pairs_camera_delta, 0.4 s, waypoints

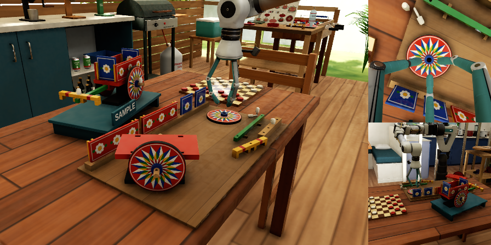R 138 -73 1009, -3 91 40, -63 30 -71, 36, tips 0 -24 200, 21 12 200, -21 12 200. Base. Camera 410, 2 -91 -41

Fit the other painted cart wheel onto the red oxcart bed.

position x=-1 y=+38 z=+17 rotation rx=-0.3 ry=+0.1 rz=-0.3 grip=+1 thumb thumb_x=+0 thumb_y=+0 thumb_z=+0 index index_x=+0 index_y=+0 index_z=+0 middle middle_x=+0 middle_y=+0 middle_z=+0 | base forward=+0 left=+0 turn_left=+0.0
